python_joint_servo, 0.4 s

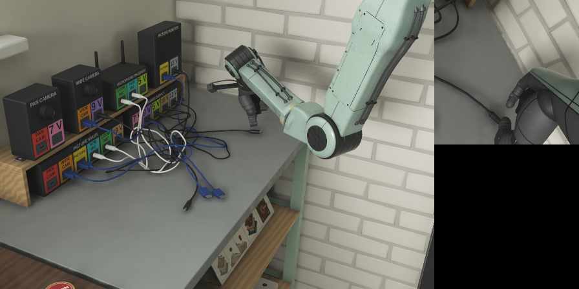R joints 28 11 96 -34 -87 32, 478 -346 37, -26 -9 -96, 34 -94 0, 10, tips 22 36 129, 24 77 131, 8 53 90, -13 48 80. Torso joints 693. Base. Camera -47 1004 707, 39 -80 -46, -90 -45 2
arm.servo_j([0.497, 0.194, 1.682, -0.601, -1.510, 0.561])
arm.gripper.move(0.010)
arm.move_thumb(0.022, 0.036, 0.129)
arm.move_index(0.024, 0.077, 0.131)
arm.move_middle(0.008, 0.053, 0.090)
arm.move_ring(-0.013, 0.048, 0.080)
torso.move(0.693)
base.move(0.000, 0.000, 0.000)

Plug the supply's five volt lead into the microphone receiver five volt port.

arm.servo_j([0.502, 0.176, 1.599, -0.605, -1.424, 0.614])
arm.move_thumb(0.022, 0.035, 0.129)
arm.move_ring(-0.013, 0.049, 0.080)
